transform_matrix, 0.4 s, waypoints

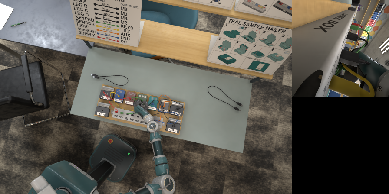R 574 4 919, 82 36 -44, -38 92 3, 5, tips 14 33 106, 18 61 110, 7 45 63, -10 43 56, -22 42 50. Base. Camera 441 -127 2155, 13 10 -99, 55 -84 -1
matrix: -0.421 -0.384 0.821 0.574 -0.146 0.923 0.357 0.004 -0.895 0.030 -0.445 0.919; gripper: 0.005; thumb: 0.014 0.033 0.106; index: 0.018 0.061 0.110; middle: 0.007 0.045 0.063; ring: -0.010 0.043 0.056; little: -0.022 0.042 0.050
base: 0.000 0.000 0.000

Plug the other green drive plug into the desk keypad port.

matrix: -0.409 -0.382 0.829 0.573 -0.137 0.924 0.358 -0.002 -0.902 0.033 -0.431 0.909; gripper: 0.000; thumb: 0.020 0.056 0.091; index: 0.024 0.035 0.090; ring: -0.011 0.042 0.056; little: -0.022 0.042 0.051
